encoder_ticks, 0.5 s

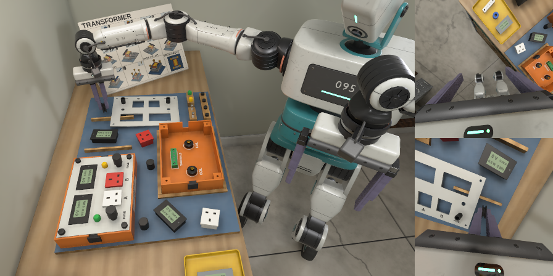R joints 61 93 -70 49 -84 84 -91, 258 -776 62, 0 0 -100, 73 -68 0, 12. L joints 119 13 -92 80 -62 100 -111, 440 22 293, 0 0 -100, 0 -100 0, 128. Torso joints 318. Base. Camera 846 -58 771, -63 -29 -72, -45 89 4
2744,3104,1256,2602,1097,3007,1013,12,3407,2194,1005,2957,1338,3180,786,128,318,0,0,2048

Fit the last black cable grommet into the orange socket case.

2806,3272,1197,2958,1117,3004,992,0,3407,2194,1005,2957,1338,3180,786,128,318,0,0,2048
